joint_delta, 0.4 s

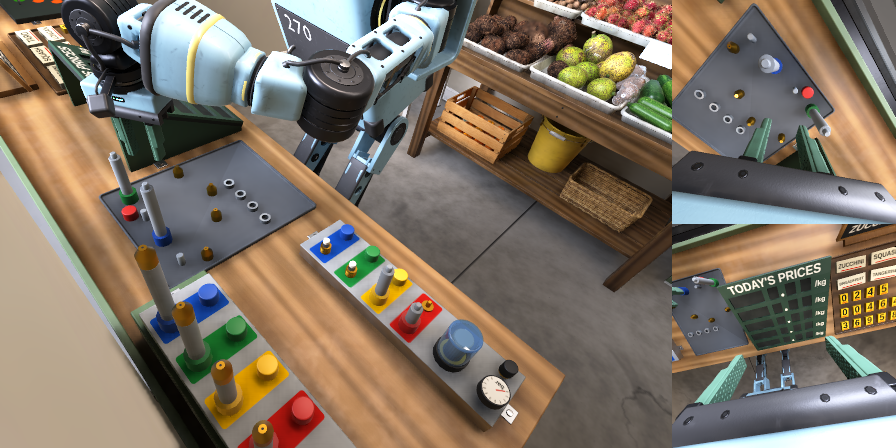R joints 139 38 -77 97 115 -114 67, 438 -193 374, 0 0 -100, 0 -100 0, 110. L joints 109 20 -76 76 83 -102 91, 573 108 148, -1 0 -100, 59 -81 -1, 36. Torso joints 433. Base. Camera 739 676 575, -53 -43 -73, -72 68 12

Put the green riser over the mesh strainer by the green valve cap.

R500499500500500500501500 L514370498314470519537500 B500500500
